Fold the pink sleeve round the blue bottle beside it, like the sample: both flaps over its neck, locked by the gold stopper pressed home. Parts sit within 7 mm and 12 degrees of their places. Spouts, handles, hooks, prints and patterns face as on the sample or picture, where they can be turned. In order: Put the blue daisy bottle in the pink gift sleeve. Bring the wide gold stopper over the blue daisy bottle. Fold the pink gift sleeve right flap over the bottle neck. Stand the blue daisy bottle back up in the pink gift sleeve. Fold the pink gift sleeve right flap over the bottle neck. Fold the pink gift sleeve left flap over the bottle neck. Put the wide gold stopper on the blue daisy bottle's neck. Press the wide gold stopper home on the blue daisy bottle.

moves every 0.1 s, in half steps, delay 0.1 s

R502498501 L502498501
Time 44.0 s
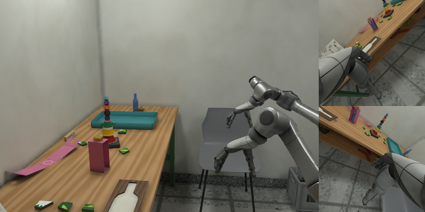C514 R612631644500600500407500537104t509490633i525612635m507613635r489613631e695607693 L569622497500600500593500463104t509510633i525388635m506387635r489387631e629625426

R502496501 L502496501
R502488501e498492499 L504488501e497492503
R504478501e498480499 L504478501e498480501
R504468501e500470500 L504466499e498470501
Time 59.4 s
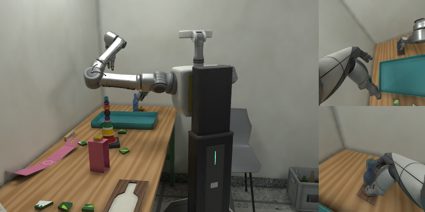C514 R451650862447585505509500600046t513518634i525580636m507580635r489543571e557591803 L418565775500600500534500406104t509510633i526388635m506387635r489456572e405568683

Rt501504500i500494500m500495500
R503498497t500499500i500497500m500501500
Rt501515497i499494498m500494497r500500499
Rt503530492i499487496m499487495r500500497
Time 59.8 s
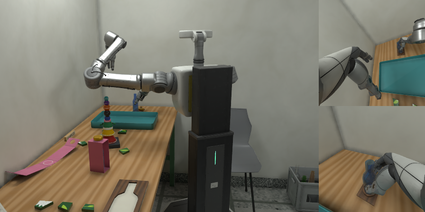C514 R451649862447585505509500600040t513520634i526576636m507577636r489543571e557591803 L418565775500600500534500406104t509510633i526388635m506387635r489456572e405568683

Rt503535489i498484495m499484494r500500497
Rt503533490r500500497
Rt503533490i498482495m500484495r500500497
Rt503533490r500500497
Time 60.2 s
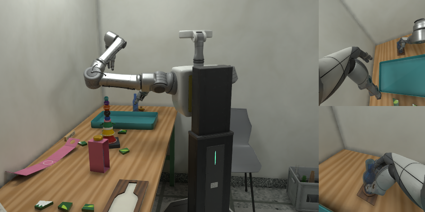C514 R451650862447585505509500600037t514523634i526575635m506576635r489544568e557591803 L418565775500600500534500406104t509510633i526388635m506387635r489456572e405568683

Rt503533490r500500497
Rt503533490r500501497
Rt503533489r500501497
R505496497t503533489r500501497
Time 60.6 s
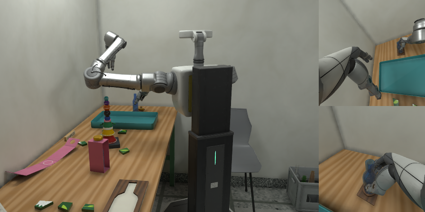C514 R451650862447585505509500600037t514522634i526575635m507576635r489544563e557591803 L418565775500600500534500406104t509510633i526388635m506387635r489456572e405568683

Rt503533490r500501498
Rt503533490
Rt503533490r500502499
Rt503533490
R504490499t503533490 L506504510t501495501i500504501m500503500
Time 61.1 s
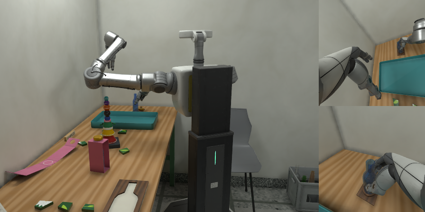C514 R451650862447585505509500600037t514523634i526575635m507576635r489546561e557591803 L418565775500600500534500406104t509510633i526388635m506387635r489456572e405568683

R505476497t503533490 L512518530498498499500t501491501i500508501m500507500
R505462497t503533490 L520532555496496501500t502489500i500510500m500510500
R504450499t503533490 L524544575496496501500t502490500i500510500m500511500
R516444502t503535489i497482495m499483494 L525550586496496501500t501492500i500509500m500510500
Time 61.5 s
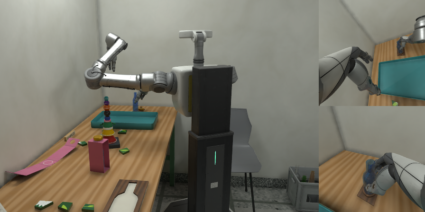C514 R451646861447585505509500600037t514523634i526575635m507576635r489547560e558589804 L420569782500600498535498407089t510501634i526397636m506395635r489456572e405570690

R530444502t504539487i497480494m499481493 L527552587496496501500t501496500i500504500m500505500
R548452505t504538487 L528552585496496501500t500497500i500503500m500504500
R562456509t504538487e555494534 L528554583496496501500t500496500i500500499
R568462511t504538487 L528556583498496501500t500488500i500504500m500506500r500500497
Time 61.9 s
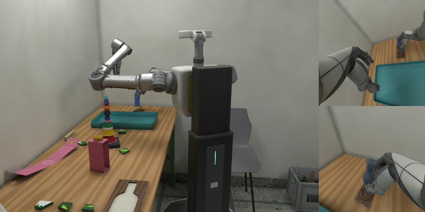C514 R456635863447585505509499600036t514523634i526575635m506576635r489547560e565584810 L425581800501600494538494408073t511493634i526404636m506404635r489456572e408576709

R570466511t504538487 L528558583498496501500t500501500i500501500m500501500r500500499
R570464511t504538487 L528558583t499504500r500500501
R570464511498500499500t504539487 L529558581500498500500
R570464511t504539487 L530560579t500502500r500500501
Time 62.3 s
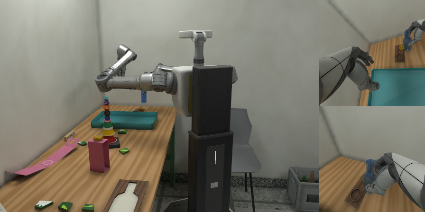C514 R469629865447585505509499600036t514523634i526575635m506576635r489547560e581582817 L430591816501600491540491409066t512489634i526407636m506407635r489457570e414582726

R570464511t503539487 L528562577500500500500
R570464511t503539486 L530564577
R570464511t503538486 L530564577
R570464511t503538487 L531564575
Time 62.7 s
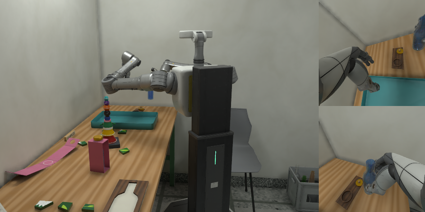C514 R483622868447585505509500600036t514523634i526575635m506576635r489547560e595578821 L435605834501599489541490409070t512492634i526406636m506406635r489456572e423589739

R568464511t503538487e557494506 L531566573504502501500
R568464511t503538487 L532568571
R568466511500500500500t503538487 L532570569504504501500
R562468509t503538486 L533572568506504502500
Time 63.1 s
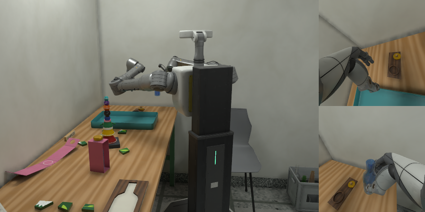C514 R499613871447585505509500600036t514523634i526575635m506576635r489547560e609576822 L443621852501599490540490409070t512492634i526406636m506406635r489456572e433594751

R552474506t503538486 L533572566506506502500
R534480503t503538486 L533574561506506500500
Rt503538487i497479494 L533576559508506500500
R502496499t503538487 L534578557510508501500
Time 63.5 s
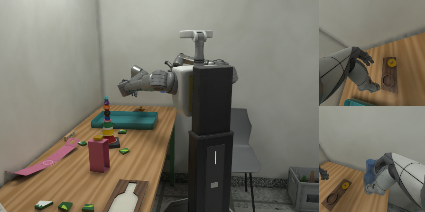C514 R510608873447585505509500600036t514523634i526575635m506576635r489547560e619573822 L450636867500600491536492407070t512492634i526406636m506406635r489456572e445599760

Rt503538487 L534580555510510501500
Rt503538486 L532572549511508499500
Rt503538486i497479493 L527560537509508498500
Rt503538486 L517540521508506500500
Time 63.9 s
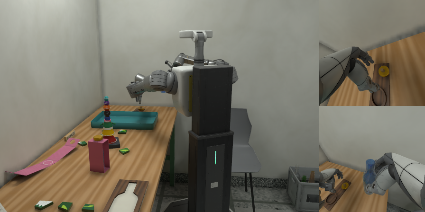C514 R510608873447585505509500600036t514523634i526575636m506576635r489547560e619573822 L458653880500600497530497405070t512492634i526406636m506406635r489456572e460603768

Rt503538486 L507518506
Rt503538486
Rt503538486 L497498495
Rt503538486
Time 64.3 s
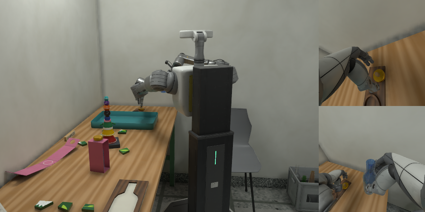C514 R510608873447585505509500600036t514523634i525575635m506576635r489547560e619573822 L460658884500600500527500404070t512492634i526406636m506406635r489456572e465605769

Rt502538486
Rt502538486
Rt502538486
R499498498t502538486 L500496492
R497498497t502538486m500482493 L503496490
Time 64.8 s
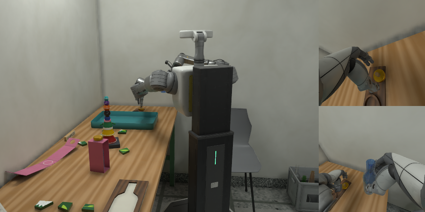C514 R510608873447585505509500600036t514523634i525575635m506576635r489547560e619573822 L460658884500600500527500404070t512492634i526406636m506406635r489456572e465605769

Rt502538486 L502496492
Rt502538486
Rt502538486
Rt502538486 Lm500501500
Rt502538486 L501506496t501497500i500504500m500504500
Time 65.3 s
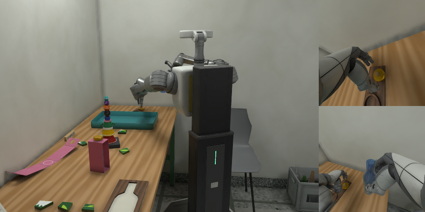C514 R510608873447585505509500600036t514523634i525575635m506576635r489547560e619573822 L460658883500600500527500404070t512492634i526406636m506406635r489456572e464605769

Rt502538486 L499518498t501496500m500505500
Rt502538486 L501528498i500504500m500505500
Rt502538486 L501536496t501496500i500505500m501505500
Rt502538486 L503534497500500500500t501496500i500505500m501505500
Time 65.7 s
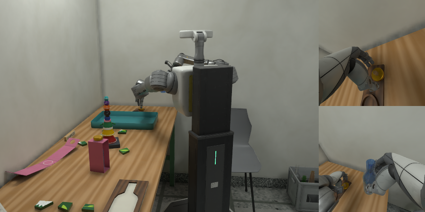C514 R510608873447585505509500600036t514523634i525575635m506576635r489547560e619573822 L460662883500600500527500404062t512489634i526410636m506411635r489456572e466606769

Rt502538486 L502528494t501496500i500505500m500505500
Rt501538486 L502514494t501496500i500505500m500505500
Rt501538486 L500504494t501496500i500505500m500505500
Rt501538486 Lt501496500i500505500m500505500
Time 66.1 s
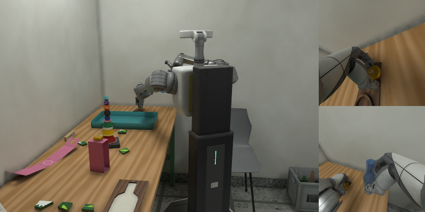C514 R510608873447585505509500600036t514523634i525575635m506576635r489547560e619573822 L460669884500600500527500404050t513484634i526417636m507418635r489456572e470608770

Rt501538486 Lt501496500i500506500m500505500
Rt501538486 Lt501496500i500506500m500505500
Rt501538486 Lt500501500i500506500m500500499
Rt501538486 Lt501490499i499505499m500504499r500500499
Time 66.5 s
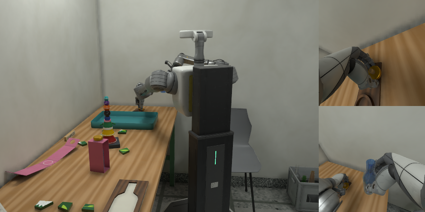C514 R510608873447585505509500600036t514523634i525575635m506576635r489547560e619573822 L460668884500600500527500404043t513482634i526422636m507423636r489456572e471607771

Rt501538486 Lt502474494i498511497m499511496r500500497
Rt501538486 Lt504460488i498518495m499518494r500500497
Rt501538486 Lt504460487i498520494m499518493r500500497
Rt501538486 Lt504460487i498522494m500520493r500500497
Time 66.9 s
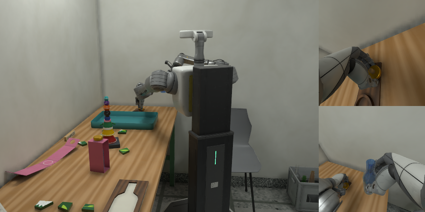C514 R510608873447585505509500600036t514523634i525575635m506576635r489547560e619573822 L460669884500600500527500404039t514479634i526423636m506424635r489456569e471608770

Rt501538486 Lt504461487r500500497
Rt501538486 Lt504461487r500500497
Rt501538486 Lt504460486r500499497
Rt501538486 Lt504460486i496521494r500499497
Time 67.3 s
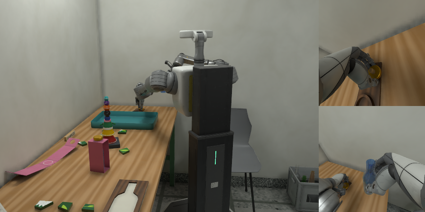C514 R510608873447585505509500600036t514523634i525575635m506576635r489547560e619573822 L460669884500600500527500404039t514479634i527423636m507424635r489456565e471608770

Rt501538486 L502482492t504460487r500499497
Rt501538486 L502462492t504460487e482484497
Rt500538486 L491438493508502500500t503465489i497519495m499517494r500499498
Rt500538486 L481418495520504504500t502471492i498515496m499514495
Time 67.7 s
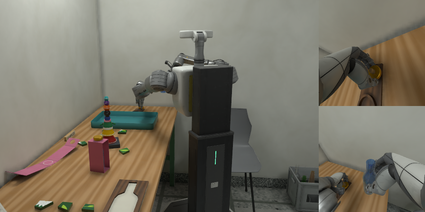C514 R510609873447585505509500600036t514523634i525575635m506576635r489547560e619573822 L460664884500600501527501404039t514479634i526423636m507424635r489455561e468607770

Rt500538486 L471410494530506504500t503468491i498517496m499515495r500498499
Rt500538486 L467410493534506503500t503464489i497519495m499517494
R501496498500502500500t500538486 L465408492534508503500t504461487i497521494m500519493
Rt500538486 L468404489534508503500t504460487
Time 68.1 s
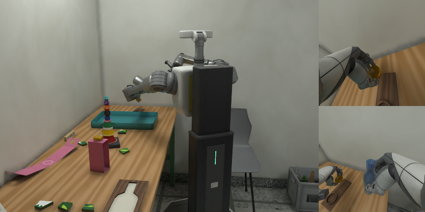C514 R510608873447585505509500600036t514523634i525575635m506576635r489547560e619573822 L454645884497597522523523405039t514479634i526423636m506424635r489453560e452608761

Rt500538486 L469402483533508501500t504460487
R501498496t500538486 L472400480531508500500t504461487
Rt500538486 L474398474528510497500t504461487e453486462
Rt500538486 L480400467524510496500t504461487e455482462
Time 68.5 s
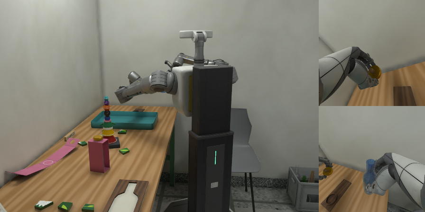C514 R510608873447585505510500600036t514523634i525575635m506576635r489547560e619573822 L447624882497590544517544412039t514479634i527423636m507424635r489453560e440608752

Rt500538486 L484400462522510496500t504461487e457480463
Rt500538486 L489402457518510495500t504461487e459474468
Rt500538486 L493404452512510495500t504461487e460466466
Rt500538486 L496406447508510494500t504461487e460460466
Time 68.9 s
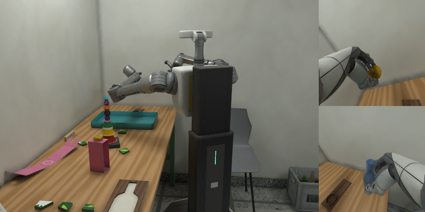C514 R510608873447585505510500600036t514523634i525575635m506576635r489547560e618573822 L444603874504582557512556418039t514479634i527423636m507424635r489453560e430604742

Rt500538486 L502408442505510491500t504461487e460454464
Rt500538486 L505412439501510490500t504461487
Rt500538486 L510414436499510489500t504461487
Rt499538486 L513416433497510489500t504461487
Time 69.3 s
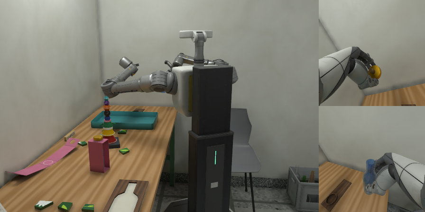C514 R509608873447585505510500600036t514523634i525575635m506576635r489547560e618573822 L445584862513580559510558419039t514479634i527423636m507424635r489453560e420595734

Rt499538486 L515418432493512488500t504461487i496522494
Rt499538486 L518422428489512488500t504461487
Rt499538486 L521424427487512488500t504460486
Rt499538486 L523428425485512487500t504460486
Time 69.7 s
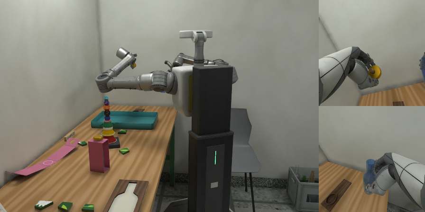C514 R509608873447585505510500600036t514523634i525575635m506576635r489547560e618573822 L448568847524581553508553415039t514479634i526423636m507424635r489453560e414583725

Rt499538486 L523436434487510488500t504460486
Rt499538486 L520448445488508490500t504461486
Rt499538486 L512466464491506493500t504461486
Rt499538486 Lt504461486
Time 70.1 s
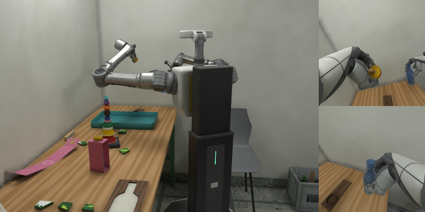C514 R509608873447585505510500600036t514523634i525575635m506576635r489547560e618573822 L453556834533583544506545411039t514479634i526423636m507424635r489453560e411572718

Rt499538486 Lt503465490i498519495m499517494
Rt499538486 Lt502472493i498516496m499514495
Rt499538486 Lt502472493
Rt499538486 Lt502471492
Rt499538486 L505496497t502471492
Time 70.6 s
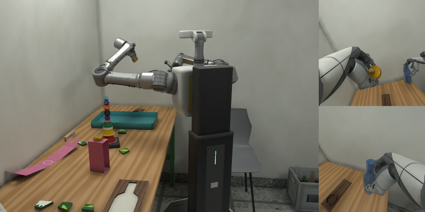C514 R509608873447585505510500600036t514523634i525575635m506576635r489547560e618573822 L453555833534584543506544410039t514479634i526423636m507424635r489453560e410571717

Rt499538486 L506496500t502471493
Rt499538486 Lt502471493
Rt498538486 Lt502471493
Rt498538486 Lt502471492
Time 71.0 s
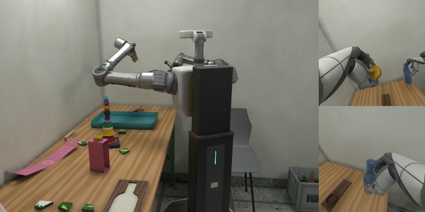C514 R509608873447585505510500600036t514523634i525575635m506576635r489547560e618573822 L453555833534584543506544410039t514479634i526423636m507424635r489453560e410571717

Rt498538486 Lt502471492
Rt498538486 Lt502471492 B500501501
Rt498538486 Lt502471493 B497504507
Rt498538487m500482494 Lt502471493 B493510516
Rt498538487 L498498493500500500500t502471492 B488517527
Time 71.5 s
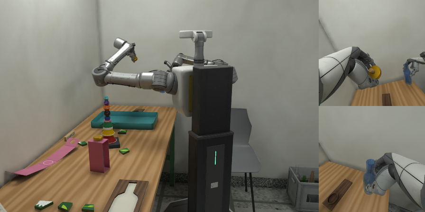C514 R507609872447585504509500600036t514523634i525575635m506576635r489547560e617573822 L451555831533584543507543410039t514479634i526423636m507424635r489453560e410571715

Rt498538486 Lt502471492 B483523537
Rt498538486 Lt502471492 B479529546
Rt498538486 Lt502471493 B475534554
Rt498538487 Lt502471493 B471537561
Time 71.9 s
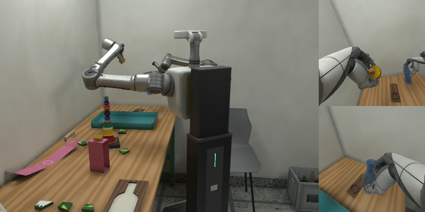C514 R477608852447585498497500600036t514523634i526575635m507576635r489547560e596573817 L427555805528584547518543412039t514479634i526423636m507424635r489453560e401571689

Rt498538487 Lt502471492 B468541569
Rt498538486 Lt502471492 B466544574
Rt498538486 Lt502471492 B464546578
Rt498538487 Lt502471492 B462547579
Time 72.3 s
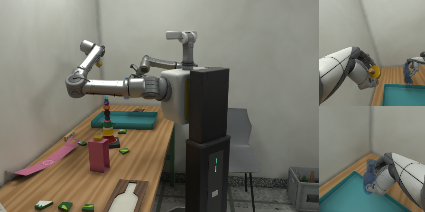C514 R433608810449585487476500597036t514523634i526575635m507576635r489547560e558573802 L393555754518584552536543417039t514479634i526423636m507424635r489453560e392571638

Rt498538487 Lt502471492 B462548581
Rt498538486 Lt502471492 B462548581
Rt498538486 Lt502471492 B463547579
Rt498538487 Lt502471492 B464546575
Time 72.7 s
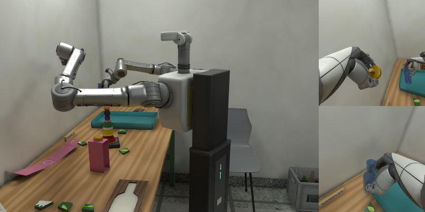C514 R394608752453585475453500588036t514523634i526575635m507576635r489547560e518573774 L369555688505584555555543428039t514479634i526423636m507424635r489453560e396571575

Rt498538487 Lt502471492 B467543570
Rt498538487 Lt502471492 B470539565
Rt498538486 Lt502471492 B473535558
Rt498538486 Lt502471492 B477530551
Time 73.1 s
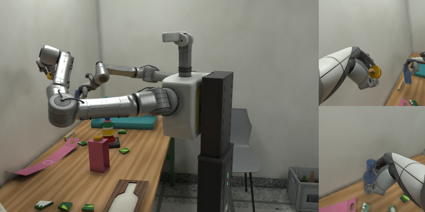C514 R373608696459585467436500577036t514523634i526575635m507576635r489547560e488573742 L361555628494584555568544441039t514479634i526423636m507424635r489453560e411571522

Rt498538487 Lt501471492 B482525541
Rt498538487 Lt501471492 B486519532
Rt498538487 L502498507t502470492i497517495 B490514522
Rt498538487 Lt501471492i497516495 B495507511
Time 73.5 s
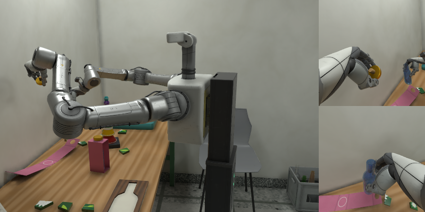C514 R366608663464585462428500569036t514523634i526575635m507576635r489547560e474573720 L362555594488584554574544449039t514479634i526423636m507424635r489453560e426571492

Rt498538487m500482493 Lt502469492i497517496m500515495
Rt498538487 Lt502469492i498517496
Rt498538486 Lt502469492
Rt498538486m499483493 Lt501471492i498516496m500514495
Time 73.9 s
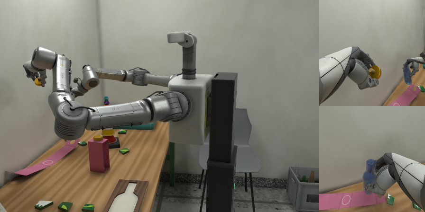C514 R365609661464585461427500569037t514523634i526575635m508576635r489547560e472573716 L363555592487584553575543450039t514479634i526423636m507424635r489453560e429571488

Rt498538486 Lt501471492
Rt498538486 Lt501471492
Rt498538486 Lt501471492
Rt498538487 Lt501471492
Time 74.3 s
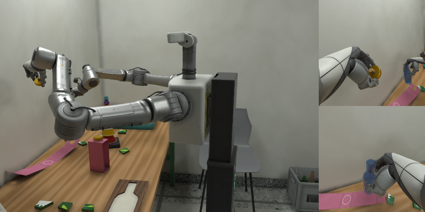C514 R366608660464585462427500568037t514523634i526575635m508576635r489547560e472573716 L363555591487584553575544450039t514479634i526423636m507424635r489453560e429571487

Rt498538487 Lt501471492
Rt498538487 Lt501471492
R496496486500504500500t498538486 Lt501471492
R483498466500508500500t498538486 Lt501471492
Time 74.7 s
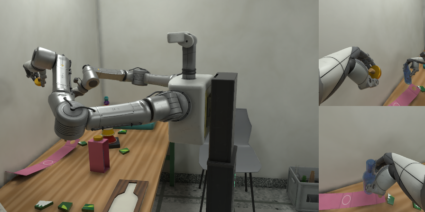C514 R365608660464585462427500569037t514522634i526575635m508576635r489547560e472573716 L363555592487584553575543450039t514479634i526423636m507424635r489453560e429571487

R467504441500514500500t498538487 Lt501471492
R457514423500520500500t498538487 Lt501471492
R458530415501522502500t498538487 Lt501471492
R461546418501524502500t498538487 Lt501471492
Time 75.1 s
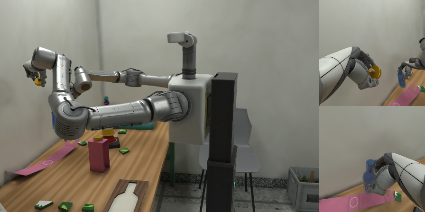C514 R357611647460585466436501577037t514522634i526575635m508576635r489547560e463572704 L363555592487584553575543450039t514479634i526423636m507424635r489453560e429571487

R470562429500524500500t498538487 Lt501471492
R480574440500524500500t498538487 Lt501471492
R486586453499522502500t498538487 Lt501471492
R492592460499520502500t498538487 Lt501471492
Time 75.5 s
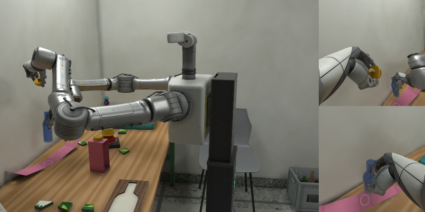C514 R350625633455585473450501586037t514522634i526575635m508576635r489547560e453577684 L363555591487584553575543450039t514479634i526423636m507424635r489453560e429571487

R498586470502516501500t498538487 Lt501471492
R504570480502514501500t498538487e491522443 Lt501471492
R505546489t498538487e491506458 Lt501471492
R505514497499504502500t498538487 Lt501471492
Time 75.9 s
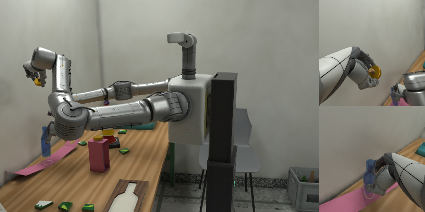C514 R349643627452585479460500592037t514522634i526575635m508576635r489547560e450585670 L363555592487584553575543450039t514479634i526423636m507424635r489453560e429571488

Rt498538487 Lt501471492
Rt498538487 Lt501471492
Rt498538487 Lt501471492
Rt498538487 Lt501471492
R502500501t498538487 Lt501471492
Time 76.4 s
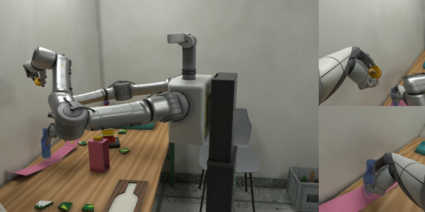C514 R349644627451585479461500592037t514522634i526575635m508576635r489547560e450584669 L363555592487584553575543450039t514479634i526423636m507424635r489453560e429571488

R504512501501500496500t498538487 Lt501471492
R503522503500500494500t498538487 Lt501471492
R503526503499500496500t498538487 Lt501471492
R503524503501500496500t498538487 Lt501471492
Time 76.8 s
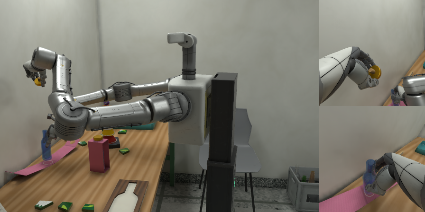C514 R349647627453586479461501592037t514522634i526575635m508576635r489547560e450586667 L363555591487584553575543450039t514479634i526423636m507424635r489453560e429571488

R504518501t498538487 Lt501471493
R504510499t499538487 Lt501471493
R504504501t499538487 Lt501471492
Rt499538487 Lt501471492
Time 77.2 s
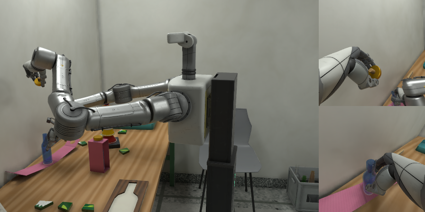C514 R349651627455587480461501592037t514523634i526575635m508576635r489547560e450588665 L363555592487584553575543450039t514479634i526423636m507424635r489453560e429571488

R503502503t499538487 Lt501471492
Rt499538487 Lt501471492
Rt498528492i498485496m499487496 L505502504t501471492
Rt499508499i499496499m500496499 L515512506505502504500t501471492
Rt500499500i500501500m500501500 L525522507510504507500t501471493
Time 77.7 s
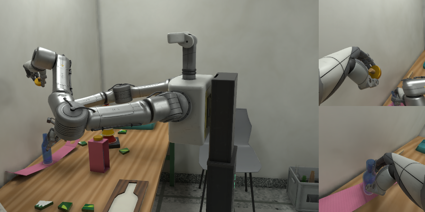C514 R349651627455587480461501592037t514522634i526575635m508576635r489547560e450588666 L363555592487584553575543450039t514479634i526423636m507424635r489453560e429571488

L531532509516506511500t501469492i498517496
Ri500501500m500501500 L532536511518508511500t501471492i498516496
Rt500500499m500501500 L532534511520508510500t501467490i497518495m499515494
Rt500498500i500503500m500503500 L530532511520510510500t501469492i497516496m499514495
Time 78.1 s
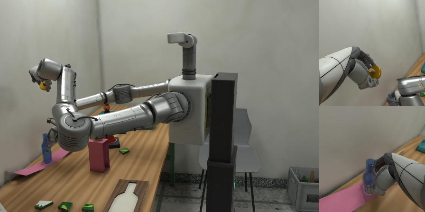C514 R349652627455587480461501592041t514520634i526577636m508577635r489547560e450588665 L368562594484577562570553452039t514479634i526423636m507424635r489453560e432580483

Rt499495500i499507500m500507500r500498503 L526530510520510510500t501467490i497518495m499515494
R505492504t499493500i499510500m499509500r500499505 L524526509520510510500t502464488i497520494m500517493
R516472509t499493500i500510500m499510500r500499506 L521526508521512508500t501467490i498518495m500515494
R528448512t499492500i500510500m499510500r500499506 L520524510521512508500t502464489i498520495m500517494
